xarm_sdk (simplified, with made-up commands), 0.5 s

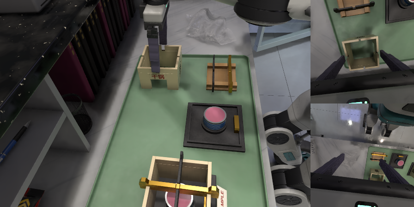R 318 -194 327, 0 0 -100, 0 100 0, 128. L 584 -24 98, 6 0 -100, -2 100 0, 128. Base. Camera 430 560 529, 21 -65 -73, -97 -20 -11
right.set_servo_cartesian([318.2, -194.1, 326.7, 180.0, 0.0, -180.0])
right.set_gripper_position(850)
left.set_servo_cartesian([584.2, -23.5, 98.1, 180.0, 3.2, -178.9])
left.set_gripper_position(850)
base.move(0.0, 0.0, 0.0)

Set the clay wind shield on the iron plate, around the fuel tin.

right.set_servo_cartesian([317.9, -193.8, 326.5, 180.0, 0.0, -180.0])
left.set_servo_cartesian([584.0, -23.4, 71.7, 180.0, 3.2, -178.9])
base.move(-0.2, 0.0, 0.0)
